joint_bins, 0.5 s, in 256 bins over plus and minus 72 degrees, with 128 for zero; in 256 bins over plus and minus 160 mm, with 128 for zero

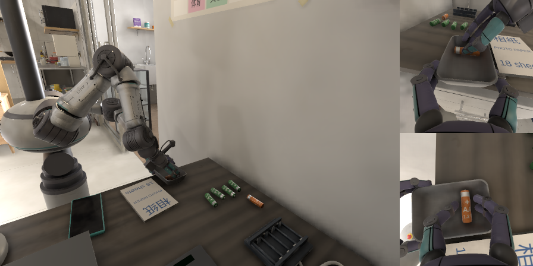R joints 141 5 -50 130 -73 49 131, 291 -357 27, 58 -1 -81, 4 -100 4, 21, tips 0 -16 96, 8 15 97, -8 17 97. L joints 84 -23 70 66 5 8 0, 283 -301 17, 14 -93 -32, -99 -15 0, 67, tips 0 39 97, 8 -40 97, -8 -37 97. Torso joints 92. Camera 29 -843 381, 56 74 -37, 81 -59 4

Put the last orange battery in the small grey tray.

130 126 125 112 134 115 153 63 128 128 128 128 128 128 128 126 128 128 128 128 128 128 128 128 160 128 128 128 128 128 128 128 128 128 128
